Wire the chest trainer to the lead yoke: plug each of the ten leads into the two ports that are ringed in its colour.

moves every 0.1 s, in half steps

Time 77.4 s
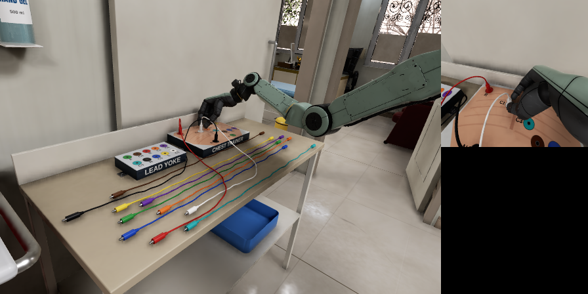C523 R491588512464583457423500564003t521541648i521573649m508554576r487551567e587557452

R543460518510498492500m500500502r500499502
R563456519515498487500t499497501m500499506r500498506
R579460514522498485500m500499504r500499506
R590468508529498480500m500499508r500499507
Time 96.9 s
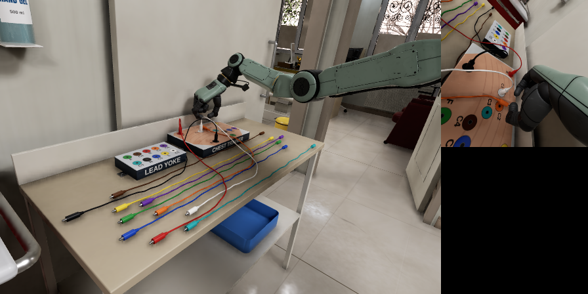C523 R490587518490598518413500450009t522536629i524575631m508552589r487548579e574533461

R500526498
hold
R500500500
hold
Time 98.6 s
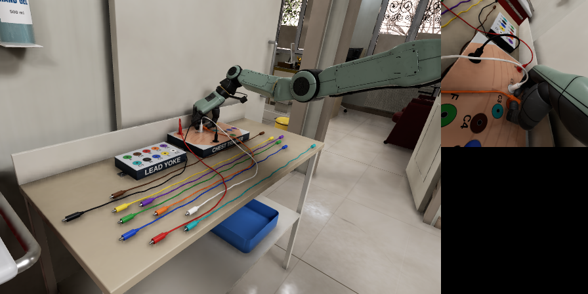C523 R489597517489598518414500450003t522540629i524573630m508552589r487548580e573532461

Rt500502500
Rt500502500i500496501
Rt500499499i500500501
Rt500501498i500498499m500500498r500500497
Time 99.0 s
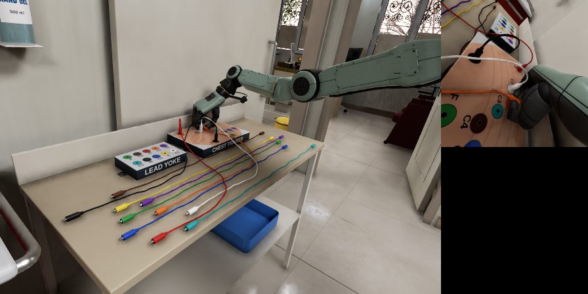C523 R489597517489598518414500450001t522541629i524570631m508552589r487548580e573532461

Rt501503498i501497498m500500496r500500496
hold
Rt500504499i500496499m500500496r500500496
Rm500500496
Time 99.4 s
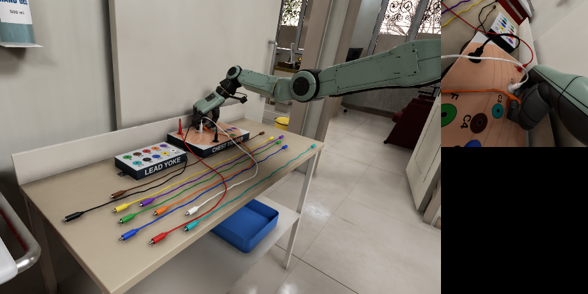C523 R489597517490598518413500450000t523542627i525569630m508552585r487548575e573532461

R502502500m500500496r500500497
Ri501496499m500500496r500501497
Rm500500496r500501497
Rm500500496r500501497
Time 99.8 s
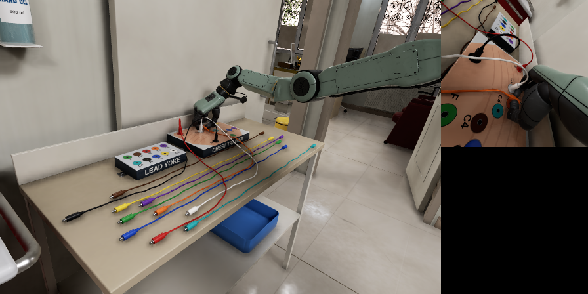C523 R489597517489598518413500450000t522542628i525569630m508553580r487549571e573533461

hold
Rm500501498r500501498
hold
hold
R500500500500502500500m500501499r500501499
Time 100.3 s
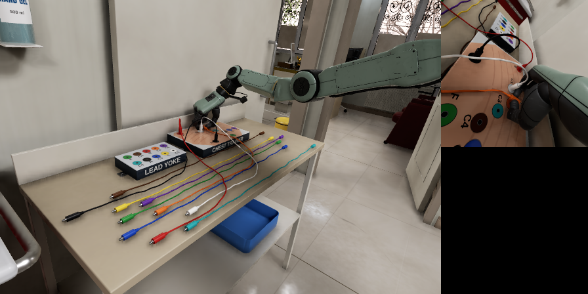C523 R489597517489598518413500450000t522542628i525569630m508554576r487550568e573532461

R500494500500504502500
R500488500502504502500
R502478500502510502500t500502500m500500501
R504468499501518504500t500501501i500498499m500499503r500499502
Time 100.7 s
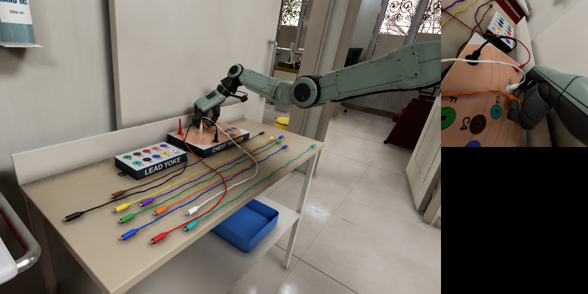C523 R489594518489598519411499454000t522542628i525569631m508554576r487551568e575538459

R508466500501526506500m500499504r500499503
R513470505498536508500t500502499i500497498m500499504r500499503
R520476511496538507500t501503498m500500502
R536490521496518501500
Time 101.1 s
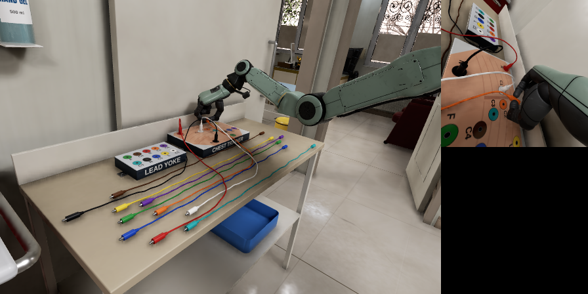C523 R492588518489597521404494474000t522541629i524569630m508553580r487550571e580550453

R550506532495494495500t501504499i501496498m500500498r500501499
R542524532496480491500t500504499m500500497r500501498
R522534521500474492500t500503499
R508532512501480494500t500504499r500500498
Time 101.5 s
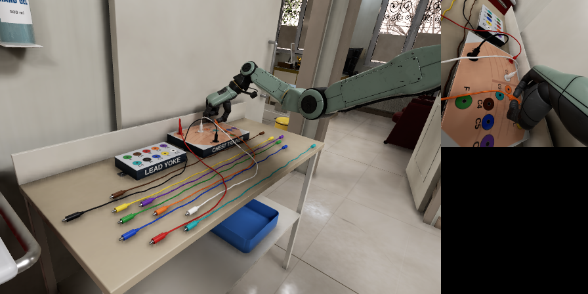C523 R501592525491598517406498467000t523542629i525569630m508553578r487551569e582544460

R499528506503488497500m500501499
R495520503m500501499r500501499
R498514502502498500500t500502499i500497498
R498506502t500501500i500498499m500499502r500500502
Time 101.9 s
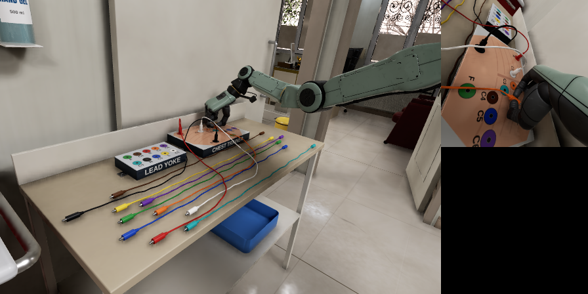C523 R500597526492598518408499461000t523542629i525569630m508554577r487552568e581541462

Rm500499503r500498503
Rm500499504r500498503
Rr500499503
Rr500500501
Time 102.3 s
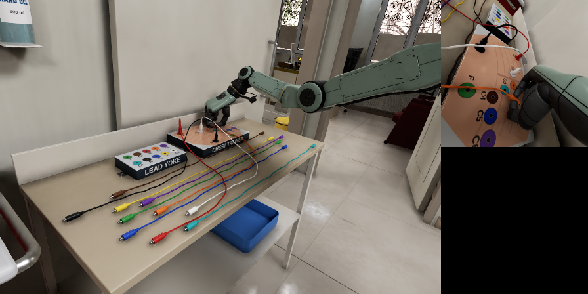C523 R500597526492598519408499461000t523542629i524569630m508553581r487550572e581541461

Rt500501500i500499500m500500499
Rt500499500i500501500r500500498
R500502502
Rt500499500i500501500r500500499
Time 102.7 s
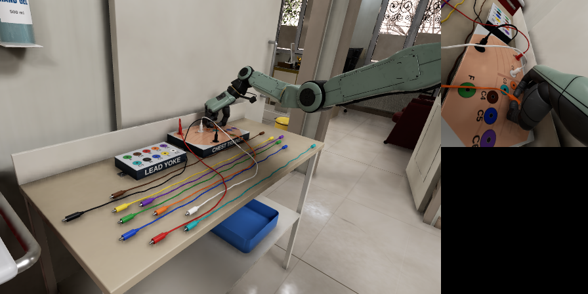C523 R500597526492598519408499461002t523541629i524570630m508553580r487550570e581540462

Rt500499500i500502500
R500500500t500497500i499503500
Rt500492501i499508500m500500502r500500502
Rt500493500i499508500m500500506r500499506
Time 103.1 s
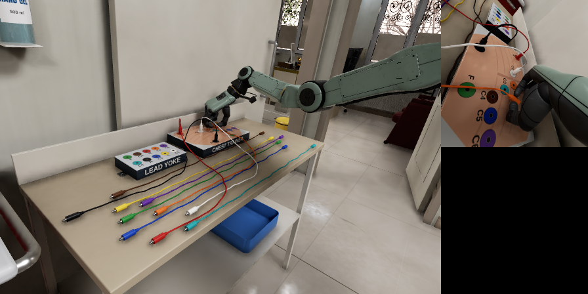C523 R500597526492598519408499461009t522536629i524575630m508553581r487550572e581540462

Rm500500507r500499507
Ri500501500m500500506r500499506
Rt500501500m500500504
Rr500500502
Ri500500501
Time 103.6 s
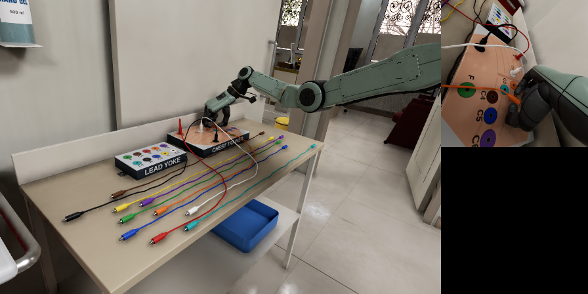C523 R500597526492598519408499461013t522534629i523578630m508552589r487548579e581540462

R500496500
R500486500
R500476500
R500458500
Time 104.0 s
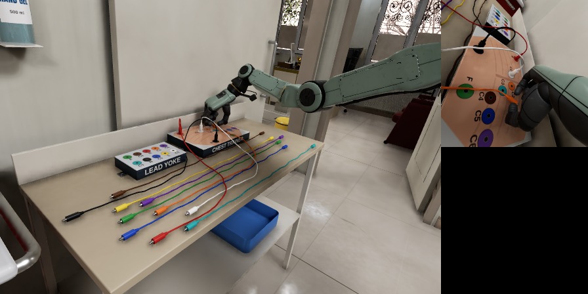C523 R500594526492598519408499461012t522534629i523578631m508552589r487549579e581540462

R500442500
R500436500
R500442500
R500464500
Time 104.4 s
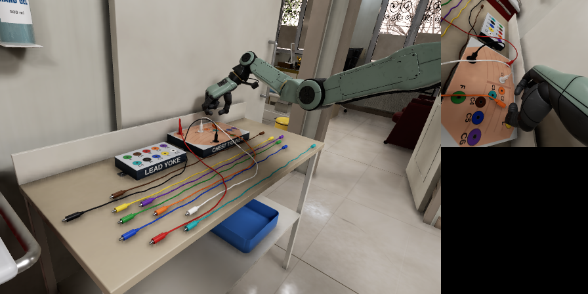C523 R500583526491598519408499461012t522534629i523578631m508552589r487549579e580538462

R500488500
hold
hold
Ri500501501
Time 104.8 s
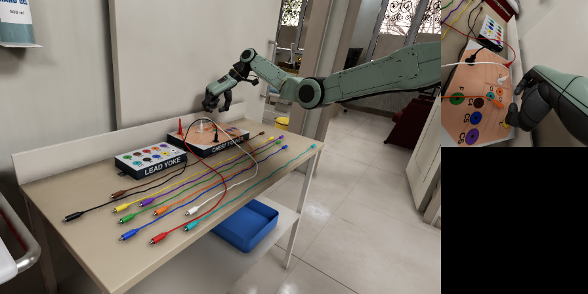C523 R500580526492598519408499461012t522534629i523578631m508552589r487549579e580538463

Rt501495507i498509510
Rt500477518i496526518
Rt500466519i497535516
Rt500466510i499530506
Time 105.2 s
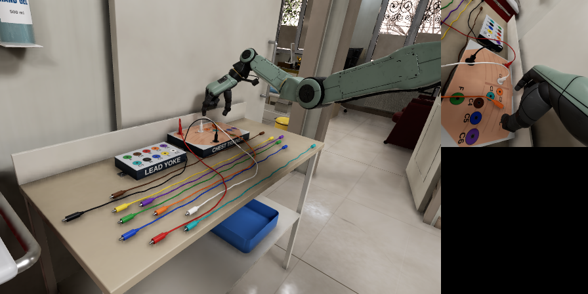C523 R500580526492598519408499461048t523512647i519606650m508552589r487549579e580538463

Rt497477501i500519499
Rt497487498
hold
Rt499497499
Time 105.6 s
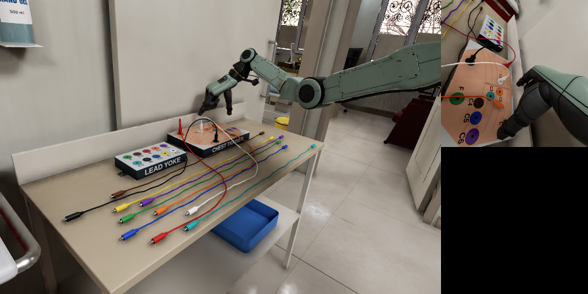C523 R500580526492598519408499461082t520488648i519624648m508552589r487549579e580538463

R500498500502500500500t500505501i500494502
R503498497507498504500t500509501i500490501
R506498491513496507500t500512501i500488501
R509502486520494513500t500511500i500489500
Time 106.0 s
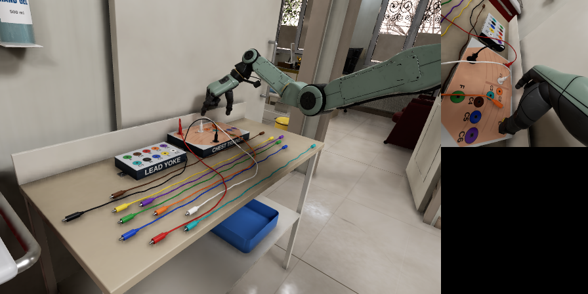C523 R501579525487596526409499459064t520499649i519612650m508552589r487549579e582543460

R512504482527494518500t500511500i500491500
R513506480530494519500t500510500i500490500
R515512479534492522500t500511500i500490500
R516522477537492527500t500511500i500489500
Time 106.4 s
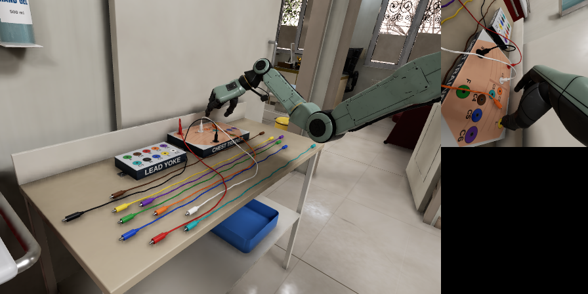C523 R503581521470583547412494454045t520512649i520599650m508552589r487549579e590561449

R518528477539492527500t500510500i500489500
R517532479537492527500t500510500i500489500
R514532483531494526500t499509500i500489500
R509528488522496519500t500509500i501489500
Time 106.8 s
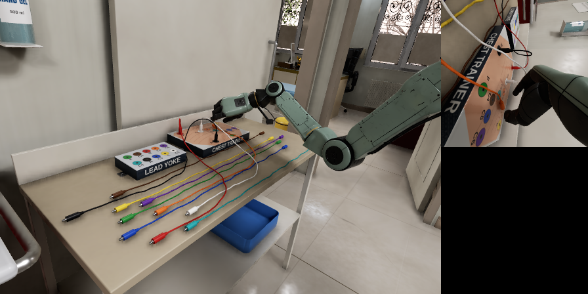C523 R506586518453562563416490447025t519524649i520585650m508552589r487549579e602576434

R506518493514498511500t500510500i501489500
Rt500510500i500494500
R500504500t500500499
Rt500504499i501493499m500500499r500500499
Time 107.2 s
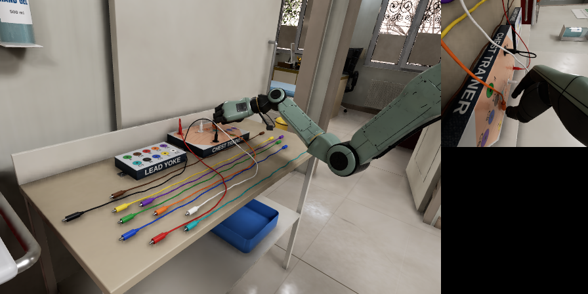C523 R506588517451557566416490446014t519532648i520577650m508552589r487549579e604579431

R500500500t500502500i500498500m500500501r500500501
hold
Rt500499500i500501500r500500501
R495508505500502500500t500502500i500501500
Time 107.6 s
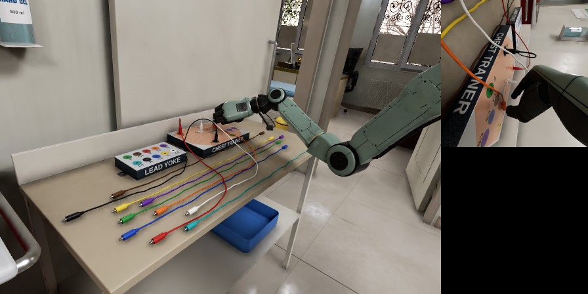C523 R506588517451557566416490447010t520534649i521575650m508552590r487549580e604579431

R488520516502504500500
R485524519502506500500
R485522519500506500500
R491516514500504500500
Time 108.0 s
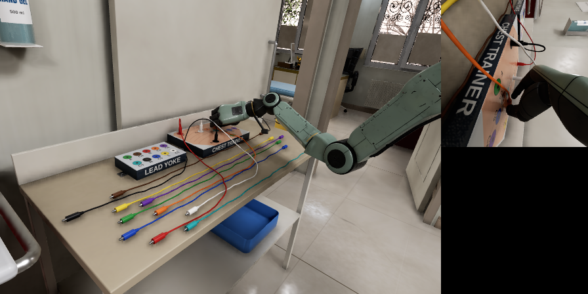C523 R503593522454557568414490450008t520537649i521575650m508553590r487549580e603578432

R496512507
R498506502
R498504502
R500504502
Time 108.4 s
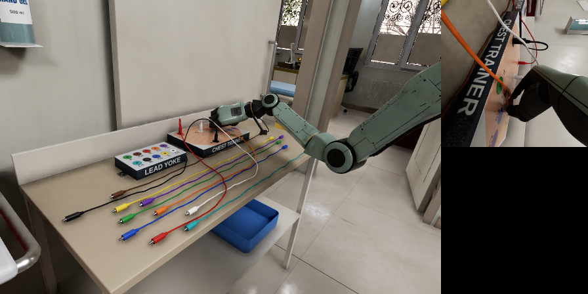C523 R502593522454557568414490450008t518537648i521575650m508553590r487549580e602577432

Rt503500500
Ri500499500
Rt502503500i500496500
Rt502504500i501495500
Ri501495500
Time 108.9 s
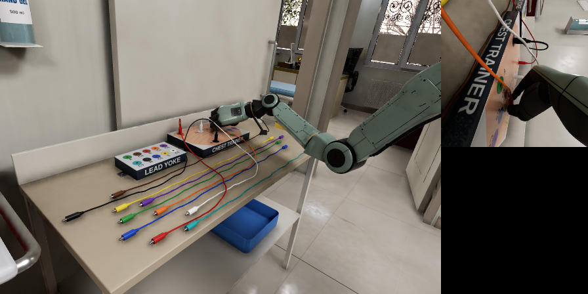C523 R503593522454557568414490450004t518539648i521571650m508553590r487549580e602577432

Rt502504500i501495500
Rt502504500i500495500
Rt502504500i500498500
Rt502503499i500496498m500500499r500500499
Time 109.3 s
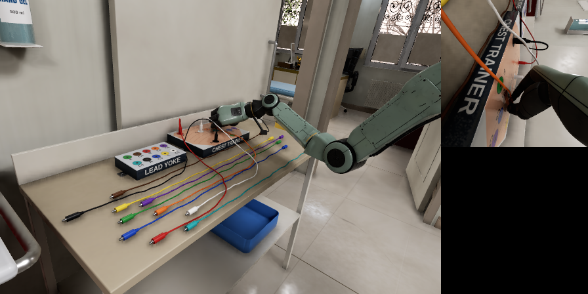C523 R503593522454557568414490450001t518541649i521569651m508553590r487549580e602577432

Rt502507498i501492497m500500496r500500497
Rt503511497i502488496r500500496
Rt503511497m500500496r500500496
Rt503512497m500500496r500500497
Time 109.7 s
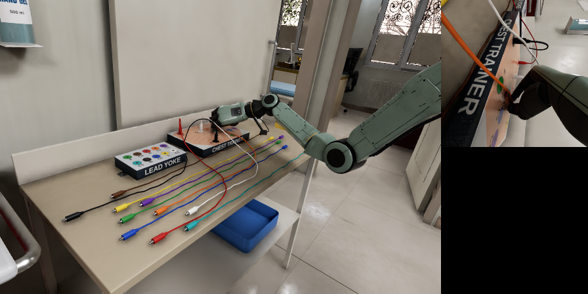C523 R503593522454557568414490450000t518541648i522567650m508553585r487549576e602577432

Rm500500496r500500497
Rm500500496r500500497
Rm500500496r500501497
Rm500500496r500501497
